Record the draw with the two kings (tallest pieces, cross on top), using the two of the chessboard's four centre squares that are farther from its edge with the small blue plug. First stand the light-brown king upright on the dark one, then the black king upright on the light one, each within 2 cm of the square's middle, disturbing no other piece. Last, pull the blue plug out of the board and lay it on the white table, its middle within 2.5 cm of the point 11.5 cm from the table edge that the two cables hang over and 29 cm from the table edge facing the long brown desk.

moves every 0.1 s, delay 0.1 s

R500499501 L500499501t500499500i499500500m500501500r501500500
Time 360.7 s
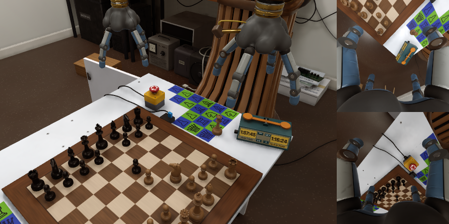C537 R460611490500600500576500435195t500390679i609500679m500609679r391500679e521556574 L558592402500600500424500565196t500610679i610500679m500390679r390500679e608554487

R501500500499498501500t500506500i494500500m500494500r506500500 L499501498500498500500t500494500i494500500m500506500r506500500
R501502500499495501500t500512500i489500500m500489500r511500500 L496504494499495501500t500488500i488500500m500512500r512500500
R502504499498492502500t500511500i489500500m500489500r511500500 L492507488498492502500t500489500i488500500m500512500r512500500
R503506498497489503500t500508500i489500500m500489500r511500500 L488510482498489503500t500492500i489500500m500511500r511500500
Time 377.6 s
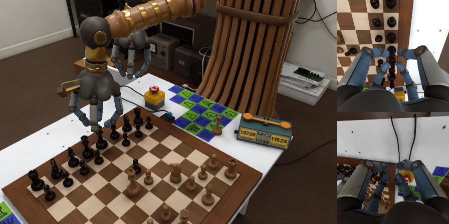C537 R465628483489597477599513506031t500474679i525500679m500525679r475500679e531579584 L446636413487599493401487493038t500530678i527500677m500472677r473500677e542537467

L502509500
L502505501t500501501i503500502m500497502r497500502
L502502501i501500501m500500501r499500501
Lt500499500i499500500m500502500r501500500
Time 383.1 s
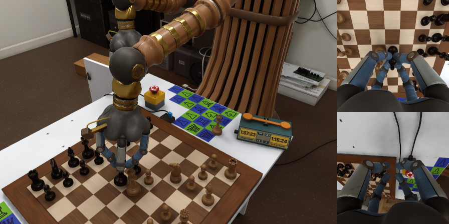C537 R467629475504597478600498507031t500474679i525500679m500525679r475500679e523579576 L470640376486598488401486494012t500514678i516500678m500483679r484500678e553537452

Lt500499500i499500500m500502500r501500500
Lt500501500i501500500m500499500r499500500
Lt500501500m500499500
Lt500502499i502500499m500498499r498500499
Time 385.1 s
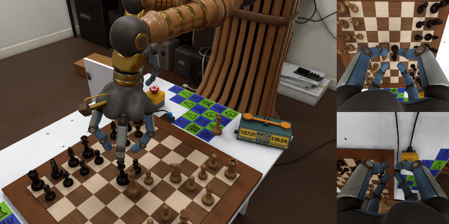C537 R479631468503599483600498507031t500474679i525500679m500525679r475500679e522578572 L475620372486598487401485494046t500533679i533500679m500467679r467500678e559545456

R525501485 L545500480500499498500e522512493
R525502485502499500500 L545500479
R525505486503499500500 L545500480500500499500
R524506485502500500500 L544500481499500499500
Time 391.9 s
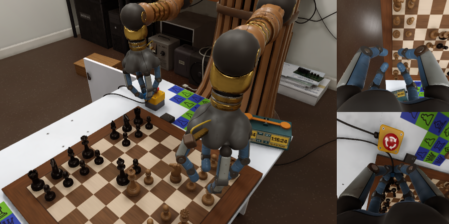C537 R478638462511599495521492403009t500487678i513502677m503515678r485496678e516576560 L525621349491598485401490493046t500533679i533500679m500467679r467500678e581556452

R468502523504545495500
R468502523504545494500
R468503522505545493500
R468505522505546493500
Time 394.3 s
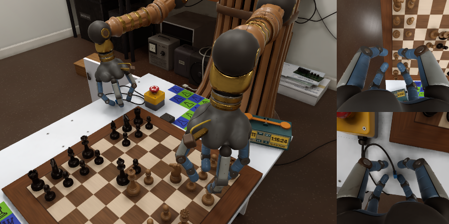C537 R452658480515598491404513475051t500465679i534500679m500536679r464500678e512575562 L525621349491598485401490493046t500533679i533500679m500467679r467500678e581556452

R501502499503500506500i502500500
R501502499503500506500
R501501498503500506500
R501501498503500506500
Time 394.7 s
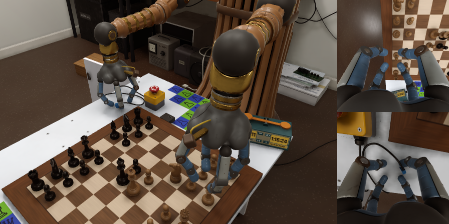C537 R452659479506600496403505476053t500463679i536500679m500537678r463500678e514576562 L525621349491598485401490493046t500533679i533500679m500467679r467500678e581556452

R500501498503500505500
R500501498502500504500
R500500498
R500500498
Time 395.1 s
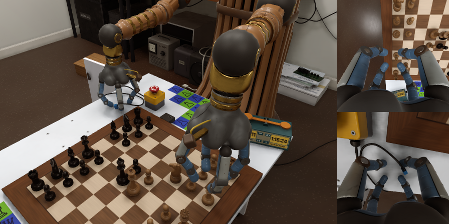C537 R452660478501600499403500476053t500463679i536500679m500537678r463500678e514576561 L525621349491598485401490493046t500533679i533500679m500467679r467500678e581556452

hold
hold
Rm501500501r500500501
hold
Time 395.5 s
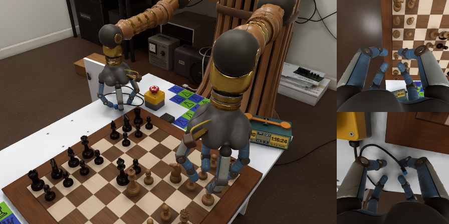C537 R452660477501600499403500476053t500463679i536500679m499536679r463500678e514575561 L525621349491598485401490493046t500533679i533500679m500467679r467500678e581556452

R500500501500499500500t500502500i498500500m501498500r502500500
R500500498500496500500
R499500495500492500500t500505499i493500498m500493498r507500498
R499500493500488500500t500507497i489500496m500489496r511500496
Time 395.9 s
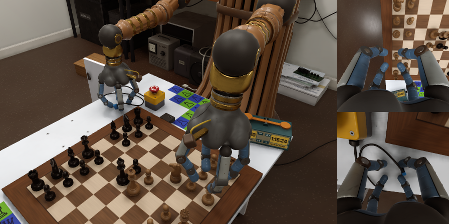C537 R452660476500600500405500470048t500466679i534500678m500534678r466500678e513575560 L525621349491598485401490493046t500533679i533500679m500467679r467500678e581556452

R498499492500485500500t500507497r510500496
R498498491500484500500i493500497m500493497
R498498491500485501500i497500499m500497499r503500499
R498498491500485501500t500495503i508501504m500508504r492500504
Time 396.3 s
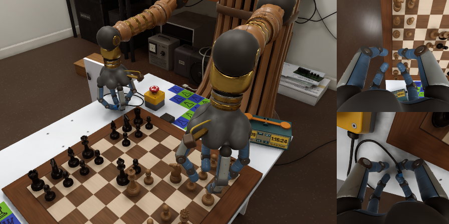C537 R451659472500600500414500449032t500473676i525499675m500524675r476500675e511574557 L525621349491598485401490493046t500533679i533500679m500467679r467500678e581556452

R498499492500485500500i511501505m501511505
R498498494500487500500m501509504
R499498496500490500500i503500501m500503501
R500499499500494500500i499500500m500499500
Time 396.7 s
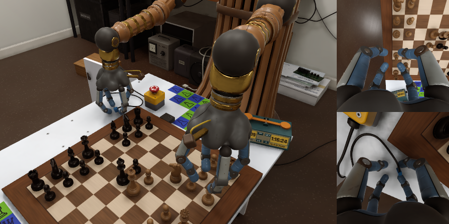C537 R450659469500600500426500433047t500468679i534500679m500534679r467500679e509573554 L525621349491598485401490493046t500533679i533500679m500467679r467500678e581556452

hold
hold
hold
R501499499500499500500t500504500i495500499m500495499r504500500
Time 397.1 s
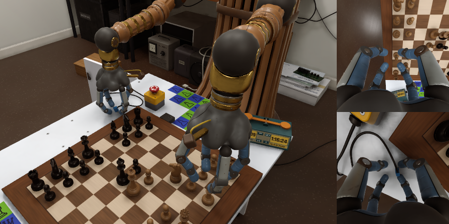C537 R450659469500600500427500431046t500467679i533500679m500533679r467500679e509573554 L525621349491598485401490493046t500533679i533500679m500467679r467500678e581556452

R501499498500498500500t500505500i494500499m500494499
R501499497499497500500t500505500i495500500r505500500
R501498497499496500500t500505500i496500500m500496500r505500500
R501498497500495500500t500505500i496500500m500496500r505500500
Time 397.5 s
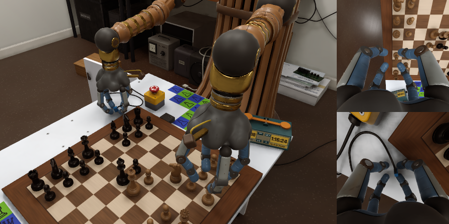C537 R450659468500600500431500428034t500474679i527500679m500527678r472500679e509572553 L525621349491598485401490493046t500533679i533500679m500467679r467500678e581556452

R501498496500495500500t500505500i495500500m500496500r505500500
R501498496500496500500t500505500i495500500m500496500r505500500
R501498497500496500500t500505500i495500500m500496500r505500500
R501499497499496500500t500505500i495500500m500496500r505500500
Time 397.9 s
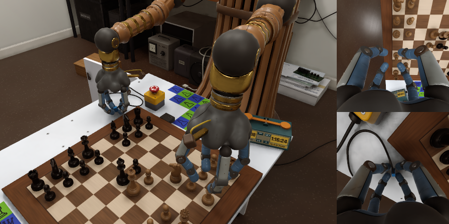C537 R451658466500600500436500423023t500480679i522500679m500522679r478500679e508572552 L525621349491598485401490493046t500533679i533500679m500467679r467500678e581556452

R501499498499497500500t500505500i495500500m500495500r505500500
Rt500505500i495500500m500495500r505500500
Rt500501500i494500500m499500500r506500500
Rt500500499i494500499m500500499r501500499
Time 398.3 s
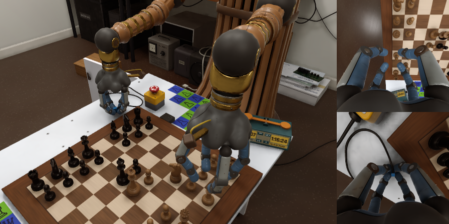C537 R451658465500600500438499422017t500484680i517500680m500520680r482500680e508572552 L525621349491598485401490493046t500533679i533500679m500467679r467500678e581556452

Rt500504498i497500498m500495498r504500498
Rt500507497i493500495m500490496r509500495
Rt500508497i492500495m500489495r511500494
Rr510501495
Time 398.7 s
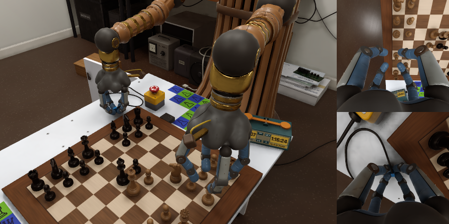C537 R451658465500600499438500422014t500485679i514500678m501519679r483499679e508572552 L525621349491598485401490493046t500533679i533500679m500467679r467500678e581556452

hold
hold
hold
R499496505500496500500
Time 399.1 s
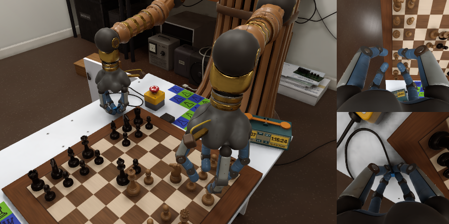C537 R451658465500600499438499422014t500486679i514500678m501519679r484499679e508572552 L525621349491598485401490493046t500533679i533500679m500467679r467500678e581556452

R499493510500492500500
R499493518500489500500
R499496525500487500500t500507496i492500495m499489494r510501494
R498499528500487500500t500508496i490500495m499487494r512501494
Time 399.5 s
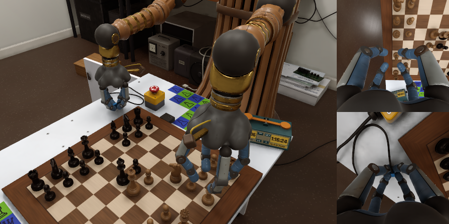C537 R450656472500600499451499413014t500486679i514500678m501519679r484499679e510574558 L525621349491598485401490493046t500533679i533500679m500467679r467500678e581556452

R498500528501486500500t500509495i489500494m499486493r513501493
R498500525501486500500
R499501521501487500500
R499500516500489500500
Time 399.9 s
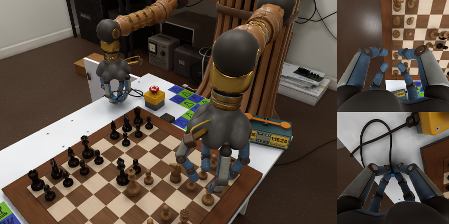C537 R449656483500600500470500405013t500486679i514500678m501519679r484499679e514576565 L525621349491598485401490493046t500533679i533500679m500467679r467500678e581556452

R499500511500491500500
R500499505
R501500502501499500500t500507496i491500495m499488494r511501494
Rt500506497i493500496m499490495r509501495
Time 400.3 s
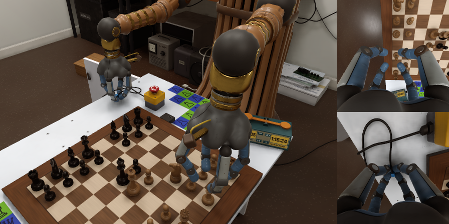C537 R449657486500600500478500402013t500486679i514500678m501519679r484499679e515577567 L525621349491598485401490493046t500533679i533500679m500467679r467500678e581556452

hold
R500499500
R501499497
R503500493
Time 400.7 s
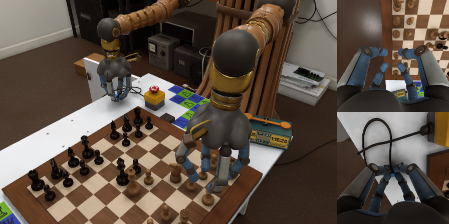C537 R449657485500600500478500402014t500486679i514500678m501519679r484499679e514577566 L525621349491598485401490493046t500533679i533500679m500467679r467500678e581556452

R504500491
R503500490
R503502490
R503503491
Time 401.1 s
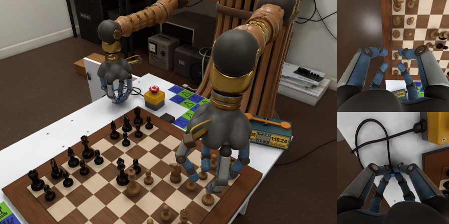C537 R451657480500600501478501402014t500486679i514500678m501519679r484499679e513576563 L525621349491598485401490493046t500533679i533500679m500467679r467500678e581556452

R502503495
R501502499
R500501500
hold
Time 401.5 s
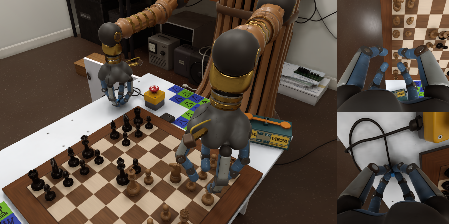C537 R451659479500600501478501402014t500486679i514500678m502519679r484499679e512576562 L525621349491598485401490493046t500533679i533500679m500467679r467500678e581556452

hold
Rm498489495r510501495
Rt500500498i499500498m498496497r503501497
Rt500490499i513500500m498508499r489501499
Rt500483500i521500501m499517500r480501500
Rt500480501i521500502m499518501r480501501
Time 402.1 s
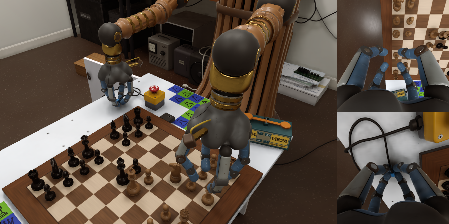C537 R451659479500600501478501402022t500480678i520500677m500522678r480500677e512576562 L525621349491598485401490493046t500533679i533500679m500467679r467500678e581556452

Ri513500501m500512501
Rr495500500
Rm500501500r499500500
hold
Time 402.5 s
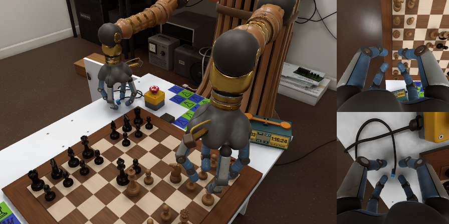C537 R451659479500600500478500402054t500463679i537500679m500537679r463500679e512576562 L525621349491598485401490493046t500533679i533500679m500467679r467500678e581556452

R500500501
hold
R500500501
R501501500
hold
R501500499
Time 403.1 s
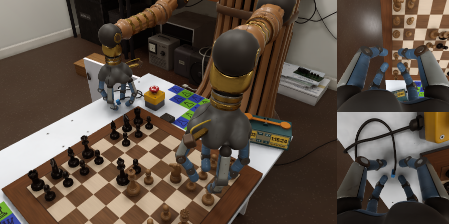C537 R451659479500600500478500402054t500463679i537500679m500537679r463500679e512575562 L525621349491598485401490493046t500533679i533500679m500467679r467500678e581556452

R501500499
R502500499
R502500498
R502500498
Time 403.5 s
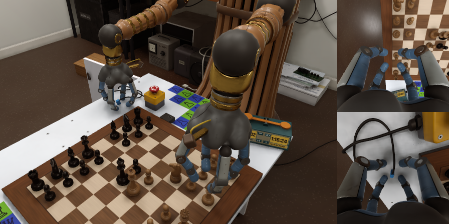C537 R451660478500600500478500402053t500463679i537500679m500536679r463500679e512575562 L525621349491598485401490493046t500533679i533500679m500467679r467500678e581556452

R502499498
R502499498
hold
hold
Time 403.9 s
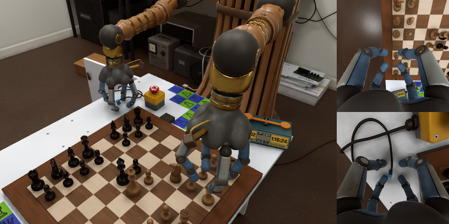C537 R452659477500600500478500402053t500463679i536500679m500536679r463500679e512575561 L525621349491598485401490493046t500533679i533500679m500467679r467500678e581556452

hold
R500494501
R500487501
R500477501
R500469501
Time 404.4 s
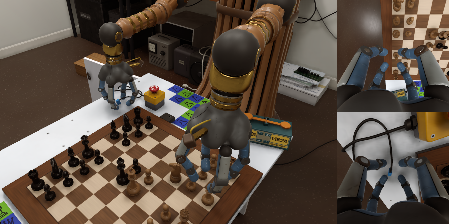C537 R452656477500600500478500402054t500463679i536500679m500536679r463500679e513575562 L525621349491598485401490493046t500533679i533500679m500467679r467500678e581556452

R500462501
R500459501
R500463500
R500471500
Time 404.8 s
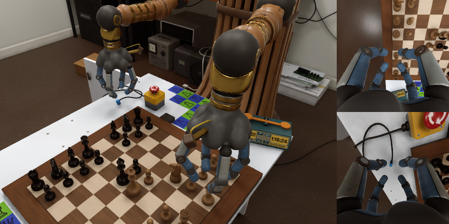C537 R452639477500600500478500402054t500463679i536500679m500536679r463500679e513576562 L525621349491598485401490493046t500533679i533500679m500467679r467500678e581556452

R500479500
R500485501
R501491501
hold
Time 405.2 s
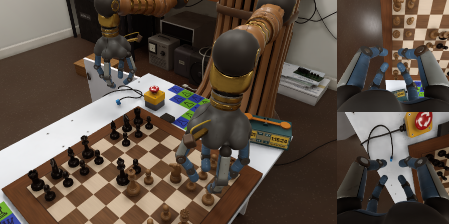C537 R452631477500600500478500402054t500463679i536500679m500536679r463500679e512575561 L525621349491598485401490493046t500533679i533500679m500467679r467500678e581556452

hold
hold
hold
hold
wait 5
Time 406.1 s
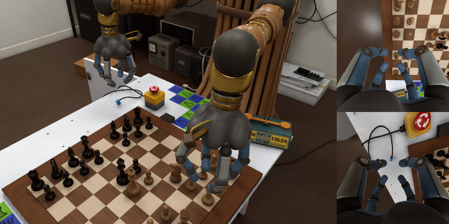C537 R452631477500600500478500402054t500463679i536500679m500536679r463500679e512575561 L525621349491598485401490493046t500533679i533500679m500467679r467500678e581556452

hold
hold
hold
hold
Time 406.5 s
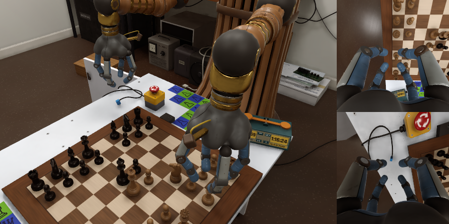C537 R452631477500600500478500402054t500463679i536500679m500536679r463500679e512575561 L525621349491598485401490493046t500533679i533500679m500467679r467500678e581556452

hold
hold
hold
hold
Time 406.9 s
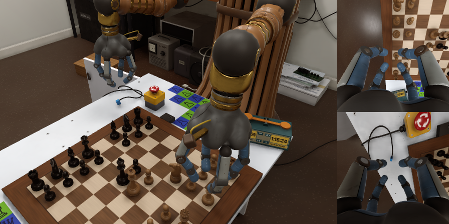C537 R452631477500600500478500402054t500463679i536500679m500536679r463500679e512575561 L525621349491598485401490493046t500533679i533500679m500467679r467500678e581556452

done
